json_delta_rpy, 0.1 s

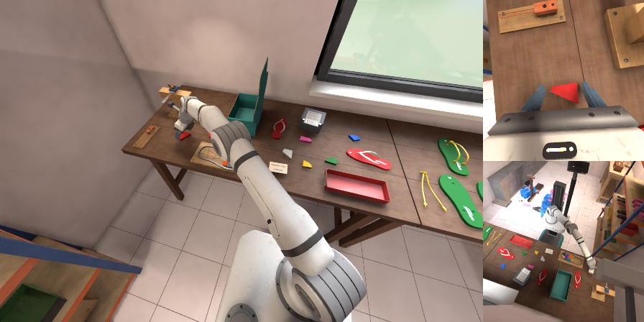R 555 675 39, 3 47 -88, 100 -7 0, 73. Base. Camera -5 171 685, 58 17 -80, 28 -96 0

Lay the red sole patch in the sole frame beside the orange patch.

{"arm": {"position": {"x": 0.1, "y": -0.5, "z": -3.6}, "grip": 0.63}}
